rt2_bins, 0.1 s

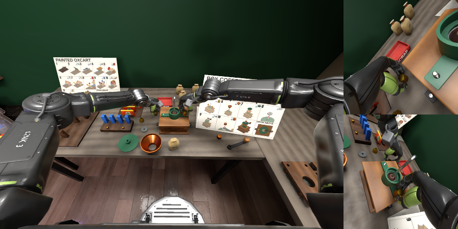R 543 -71 112, 0 0 -100, 78 63 0, 17, tips 16 31 124, 23 63 125, 6 62 125, -9 40 57, -21 41 52. L 626 109 24, 0 0 -100, -94 34 0, 29, tips 15 -25 124, 24 -69 125, 7 -69 125, -10 -40 66, -21 -39 60. Base. Head 0 47. Camera 104 0 558, 69 0 -73, 0 -100 0

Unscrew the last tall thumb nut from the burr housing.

0 128 128 128 128 128 126 249 128 126 129 128 129 128 128 129 128 128 128 128 128 128 128 128 128 128 128 128 128 178 128 128 128 128 128 128 128 128 128 128 128 128 128 128 128 128 128 128 128 128
